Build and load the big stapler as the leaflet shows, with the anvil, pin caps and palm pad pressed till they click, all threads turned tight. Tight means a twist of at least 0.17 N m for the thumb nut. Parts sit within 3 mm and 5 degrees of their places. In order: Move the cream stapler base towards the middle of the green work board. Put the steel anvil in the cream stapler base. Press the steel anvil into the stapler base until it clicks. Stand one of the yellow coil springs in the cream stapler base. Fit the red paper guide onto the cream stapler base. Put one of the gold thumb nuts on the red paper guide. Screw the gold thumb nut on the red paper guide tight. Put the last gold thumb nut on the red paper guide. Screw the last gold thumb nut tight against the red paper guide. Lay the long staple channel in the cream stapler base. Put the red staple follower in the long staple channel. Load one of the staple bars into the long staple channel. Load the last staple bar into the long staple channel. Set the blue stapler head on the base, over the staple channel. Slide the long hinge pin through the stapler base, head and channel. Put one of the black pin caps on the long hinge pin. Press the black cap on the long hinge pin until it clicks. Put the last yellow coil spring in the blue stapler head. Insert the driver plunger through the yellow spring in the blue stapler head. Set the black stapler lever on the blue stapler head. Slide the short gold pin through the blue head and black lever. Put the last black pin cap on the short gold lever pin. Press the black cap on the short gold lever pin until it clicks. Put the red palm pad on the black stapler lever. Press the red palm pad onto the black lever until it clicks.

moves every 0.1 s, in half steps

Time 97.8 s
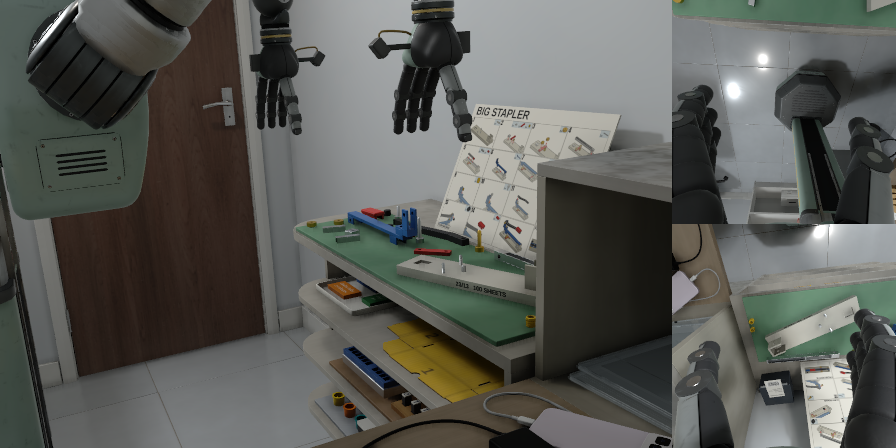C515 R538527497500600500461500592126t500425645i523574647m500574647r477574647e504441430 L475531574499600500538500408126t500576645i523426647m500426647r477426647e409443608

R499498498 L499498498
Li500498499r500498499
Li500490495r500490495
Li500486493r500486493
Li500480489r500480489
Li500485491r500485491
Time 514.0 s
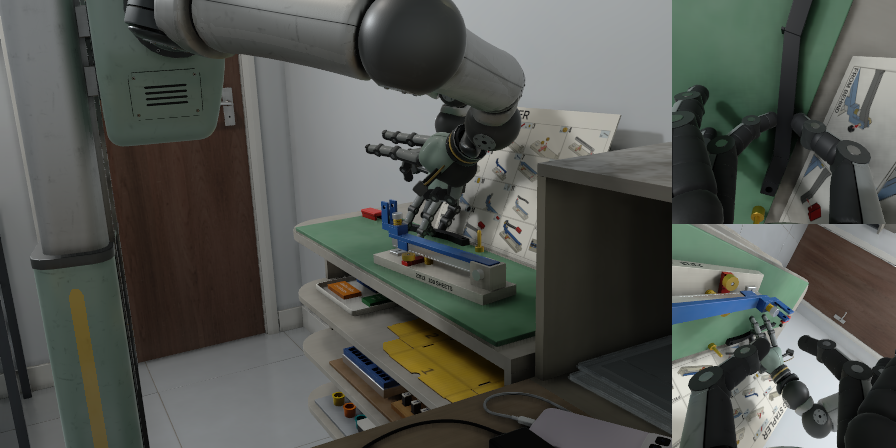C515 R537556530465549580433427515027t500477644i523602629m500522646r477598633e519496411 L552596605484598514579504561011t500516645i523423646m500487647r477422645e503487615

R514506522505504511500r500504496
R499506517
hold
Rr500504496
hold
R498498501
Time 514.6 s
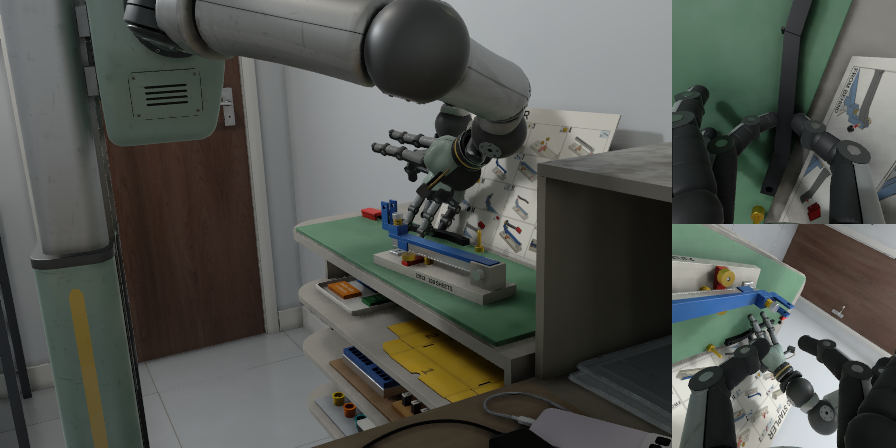C515 R537557533464547581435425515027t500477644i523602629m500522646r477598633e520498414 L552596605485598514579503561011t500516645i523423646m500487647r477422645e503487615

hold
Rr500504496
hold
R497498502
L495500503
R497498502r500504496
Lt500488496m500518492
Lt500486494m500521490
Lt500489496m500518492r500501500
Rr500504496 L497488502t500485494m500523489
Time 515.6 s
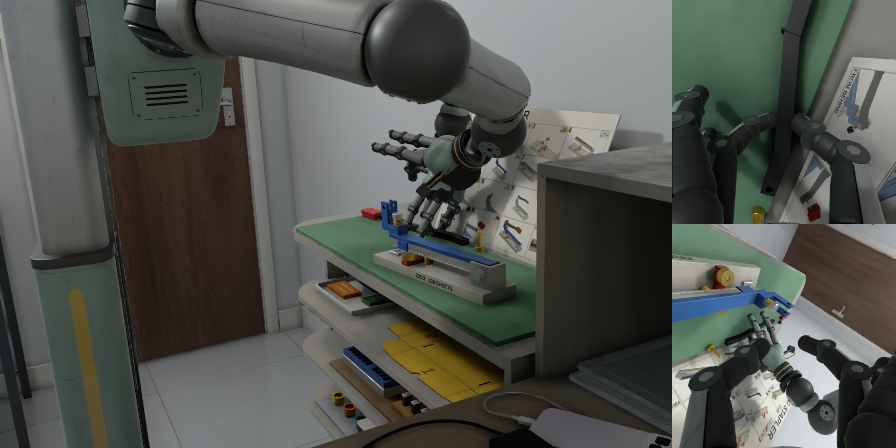C515 R537557533464547581435425515027t500477644i523602629m500522646r477597634e520498414 L552596606485598514579503561010t500516645i523423646m500488647r477422645e502487616

L497468502t500487495m500519491
R497498502 L497440499t500489495i500501500m500517492
L497414499t500490496m500516493e498438508
Rr500504497 L490400492499498498500t500488495i500500499m500520491r500499500e492418513
L475396481499492496500t500485494m500523489e483412518
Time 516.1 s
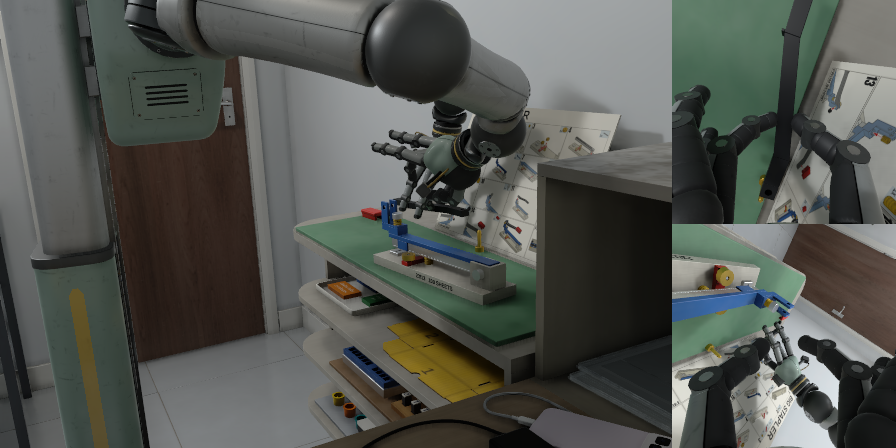C515 R537557534464547581435425515027t500477644i523602629m500522646r477597634e520499414 L551579605486598514579503562011t500516645i523424646m500487647r477423645e501474620

L461412471498478489500t500483493m500526487e469432540
Rr500504496 L450438461492458481500t500481491i500499500m500529484e456458560
L446460459488446474500t500479490m500532482e447470569
Rr500504497 L447470456485440474500t500478489m500533480e447480564
Rr500503498 L451478456483438475500
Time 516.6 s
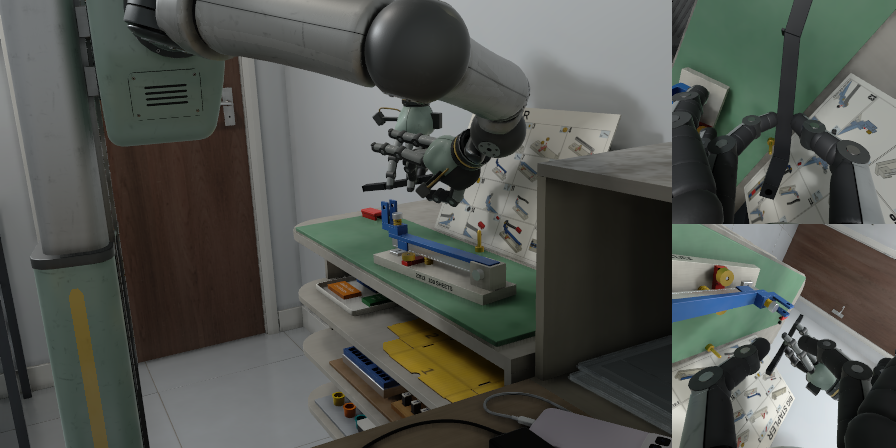C515 R537557534464547581435425515027t500477644i523602629m500522646r477600632e520499414 L539563595500600505550496587010t500515644i523422645m500488646r477422645e488461635

Rr500504497 L455484453479438476500
Rr500501499 L460488454476438478500
L465490454472438480500
L468492452471438481500
L471496449468440485500
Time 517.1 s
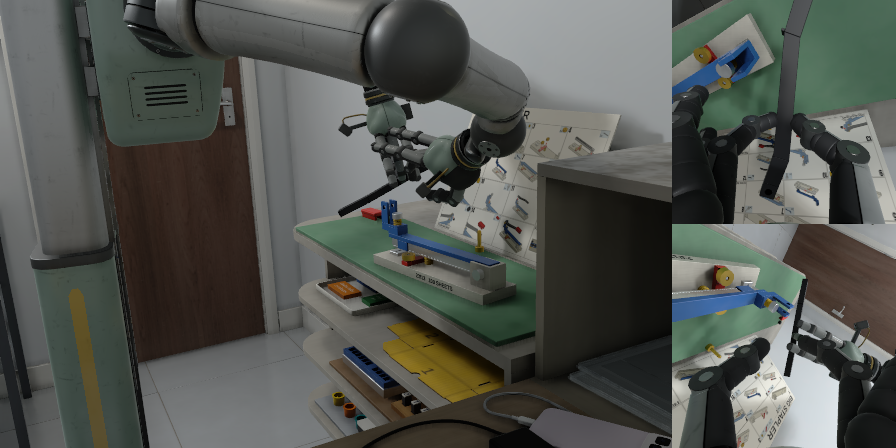C515 R537557534464547581435425515027t500477644i523602629m500522646r477602629e520499414 L530560581523597489494512599010t500515644i523423645m500488646r477422645e476467648

L475496447467442486500
L475498444462442487500
L477500443461444488500
L478500442457446490500
L482500440456448491500
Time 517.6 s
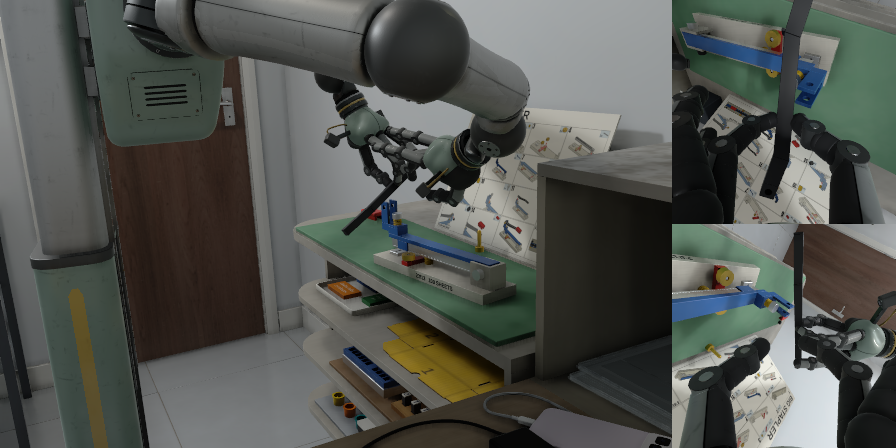C515 R537557534464547581435425515027t500477644i523602629m500522646r477602629e520499414 L525560566544586475450547573010t500515644i523423645m500488646r477422645e472477653

L489500440454450492500
L506500443456454495500e505546497
L525498455462464497500e506538494
L538496467473476499500
L537496480487490499500
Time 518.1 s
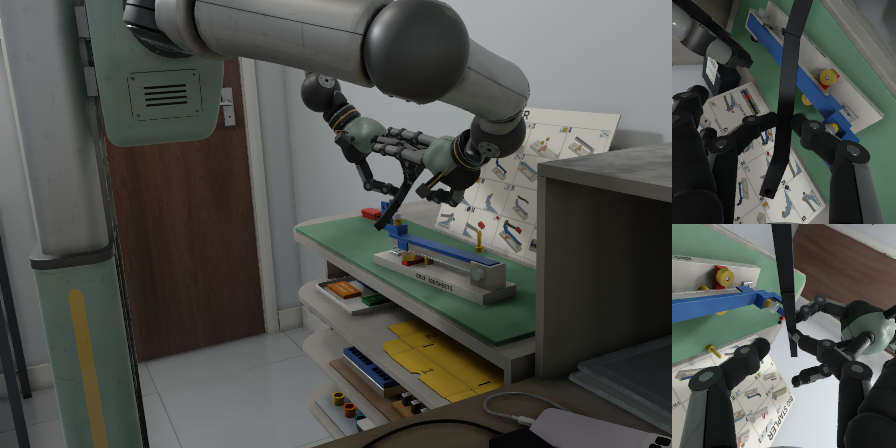C515 R537557534464547581435425515027t500477644i523602629m500522646r477602629e520499414 L528560553558574466433567532009t500515644i523423645m500488646r477422645e473488651

L528494488
L511496495
hold
hold
hold
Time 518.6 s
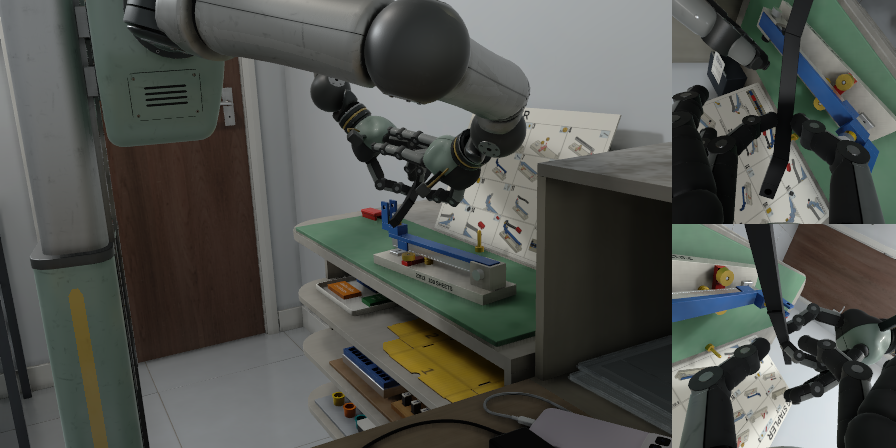C515 R537557534464547581435425515027t500477644i523602629m500522646r477602629e520499414 L533559551559573465432568528009t500515644i523423645m500488646r477422645e475488650

R497504507501500502500m500499500
R496510512503498501500t500503499i500499501m500494498r500498501
R492516517506498501500t500500501i500501500m500499500r500500499
R490516521507498503500t500502500i500500501m500497500r500501500
R488516522504498502500t500505499i500496503m500493498r500498502
